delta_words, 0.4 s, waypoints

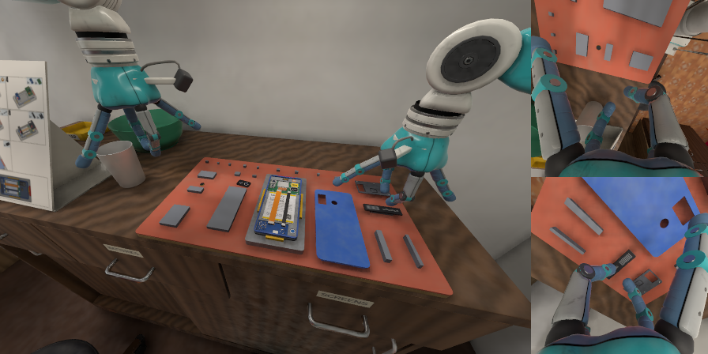R 233 228 249, 0 100 0, 21 0 98, 18, tips 0 -16 123, 96 0 108, 0 16 123, -95 0 110. L -209 150 290, 0 100 -1, 75 -1 -67, 22, tips 0 17 123, 96 0 109, 0 -18 123, -92 0 112. Base. Camera 292, 0 60 80, 100 0 0

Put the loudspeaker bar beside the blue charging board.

R right 6 down 8 away 1 tipaway 0 open 1t500500500i500500500m500501500r498500498 L right 0 close 1t500500500i499500500r496500496
